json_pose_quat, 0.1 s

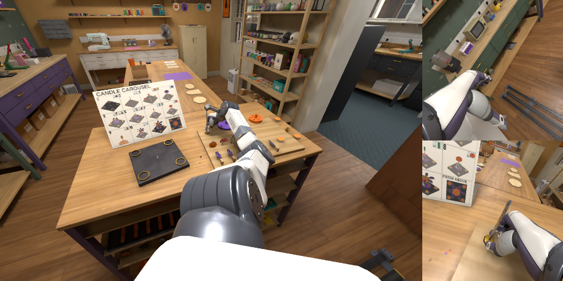R 215 -878 40, 35 13 -93, 39 -92 2, 6, tips 15 31 124, 15 61 126, 6 44 74, -10 40 66, -21 39 59. L 555 313 248, 0 0 -100, -100 0 0, 96, tips 15 12 123, 21 -106 124, 4 -106 125, -13 -107 122, -28 -104 102. Base. Head -81 37. Camera 64 -86 577, 13 -78 -61, -99 -16 0
{"right": {"position": [0.215, -0.878, 0.040], "rotation": [0.029, -0.963, -0.195, -0.186], "gripper": 0.006, "thumb": [0.015, 0.031, 0.124], "index": [0.015, 0.061, 0.126], "middle": [0.006, 0.044, 0.074], "ring": [-0.010, 0.040, 0.066], "little": [-0.021, 0.039, 0.059]}, "left": {"position": [0.555, 0.313, 0.248], "rotation": [0.000, -0.707, 0.707, 0.000], "gripper": 0.096, "thumb": [0.015, 0.012, 0.123], "index": [0.021, -0.106, 0.124], "middle": [0.004, -0.106, 0.125], "ring": [-0.013, -0.107, 0.122], "little": [-0.028, -0.104, 0.102]}, "base": [0.000, 0.000, 0.000], "head": [-1.408, 0.651]}

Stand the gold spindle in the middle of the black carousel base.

{"right": {"gripper": 0.000, "thumb": [0.015, 0.036, 0.124], "index": [0.016, 0.055, 0.126]}, "head": [-1.406, 0.652]}
